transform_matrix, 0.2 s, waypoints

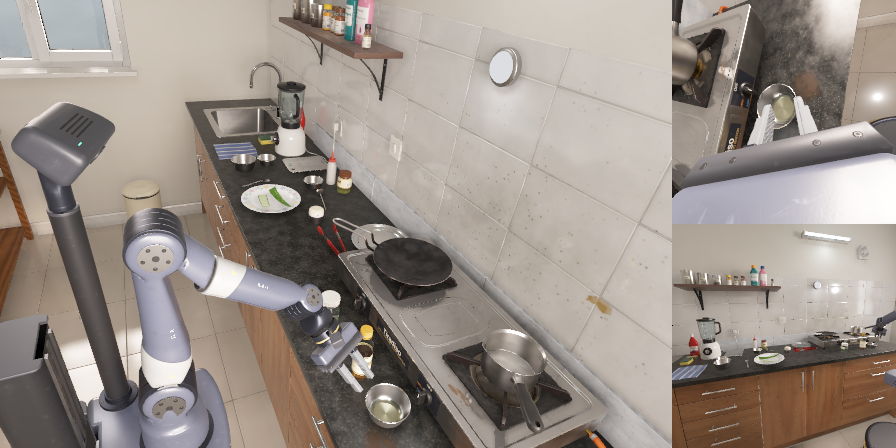R 454 -144 140, 45 -56 -70, -88 -41 -24, 30. Base. Camera 85 -666 931, 39 76 -53, 91 -41 8
matrix: 0.150 -0.881 0.449 0.454 -0.721 -0.408 -0.560 -0.144 0.677 -0.240 -0.696 0.140; gripper: 0.030
base: 0.000 0.000 0.000

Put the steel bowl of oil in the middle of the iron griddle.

matrix: 0.150 -0.881 0.449 0.456 -0.721 -0.409 -0.560 -0.148 0.677 -0.239 -0.696 0.135
